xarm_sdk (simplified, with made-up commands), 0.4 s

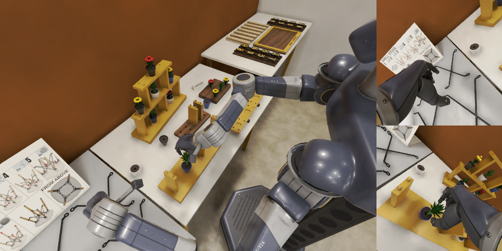R 465 166 148, 0 0 -100, 100 0 0, 30, tips 15 16 124, 15 76 125, 6 44 66, -10 41 59, -22 40 54. L 541 500 191, 0 0 -100, -100 8 0, 52, tips 15 -1 125, 15 -92 126, 7 -44 74, -10 -40 66, -21 -39 59. Base. Camera 202 530 846, 37 -55 -74, -84 -54 -2
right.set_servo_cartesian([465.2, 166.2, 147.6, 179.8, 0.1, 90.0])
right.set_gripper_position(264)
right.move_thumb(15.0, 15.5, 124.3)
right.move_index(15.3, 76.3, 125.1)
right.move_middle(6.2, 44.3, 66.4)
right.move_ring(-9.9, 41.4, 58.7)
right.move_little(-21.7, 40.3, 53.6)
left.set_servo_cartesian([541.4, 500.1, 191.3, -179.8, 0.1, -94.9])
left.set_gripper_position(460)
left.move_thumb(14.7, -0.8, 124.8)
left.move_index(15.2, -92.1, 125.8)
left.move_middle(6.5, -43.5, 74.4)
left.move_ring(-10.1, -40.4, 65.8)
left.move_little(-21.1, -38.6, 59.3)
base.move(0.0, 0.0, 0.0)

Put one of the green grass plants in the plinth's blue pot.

right.set_servo_cartesian([467.7, 165.4, 122.2, 178.7, -0.8, 90.4])
right.set_gripper_position(127)
right.move_thumb(15.1, 21.3, 124.3)
right.move_index(15.5, 71.0, 124.5)
right.move_middle(6.3, 44.3, 66.4)
right.move_ring(-9.9, 41.6, 58.5)
right.move_little(-21.1, 40.4, 54.2)
left.set_servo_cartesian([541.4, 499.9, 191.4, -179.8, 0.0, -94.9])
left.set_gripper_position(463)
left.move_thumb(14.5, -0.6, 124.8)
left.move_index(15.2, -92.3, 125.8)
left.move_middle(6.5, -43.6, 73.7)
left.move_ring(-10.3, -41.0, 65.5)
left.move_little(-20.7, -38.7, 59.3)
base.move(0.0, 0.1, 0.0)
